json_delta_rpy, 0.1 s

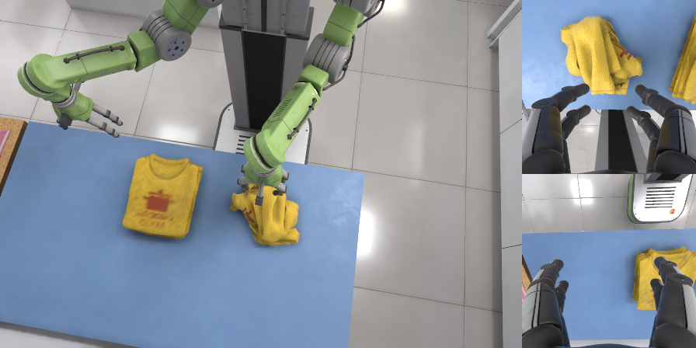R 313 -427 999, 0 0 -100, 0 100 0, 126, tips 18 -74 147, 18 74 147, -18 74 147, -18 -74 147. L 395 75 962, 0 -1 -100, -1 -100 1, 65, tips 18 45 147, 18 -36 146, -18 -36 146, -18 36 146. Base. Camera 689 124 2000, -30 -6 -95, -17 99 -1

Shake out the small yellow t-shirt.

{"left": {"position": {"x": -1.4, "y": 3.5, "z": -9.8}, "grip": 0.56, "thumb": {"thumb_x": 0.0, "thumb_y": 2.4, "thumb_z": -1.0}, "index": {"index_x": 0.0, "index_y": -7.6, "index_z": 0.5}, "middle": {"middle_x": 0.0, "middle_y": -7.6, "middle_z": 0.5}, "ring": {"ring_x": 0.0, "ring_y": 7.6, "ring_z": 0.5}}}
